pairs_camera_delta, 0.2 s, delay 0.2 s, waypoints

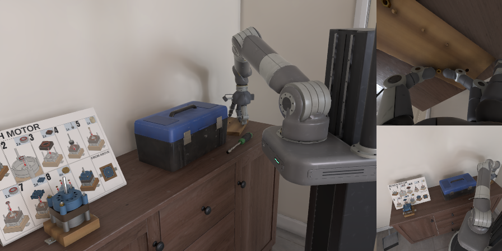R 283 -16 1725, 4 95 31, -13 -30 94, 16, tips 0 -21 158, 30 124 157, 0 18 160, -30 124 157. Base. Camera 555, -3 -95 -31

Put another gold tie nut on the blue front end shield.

position x=+0 y=+0 z=+1 rotation rx=+0.1 ry=+0.0 rz=+0.0 grip=-10 thumb thumb_x=+0 thumb_y=+5 thumb_z=+0 index index_x=+0 index_y=+0 index_z=+1 middle middle_x=+0 middle_y=-5 middle_z=+0 ring ring_x=+0 ring_y=+0 ring_z=+0 | base forward=+0 left=+0 turn_left=+0.0
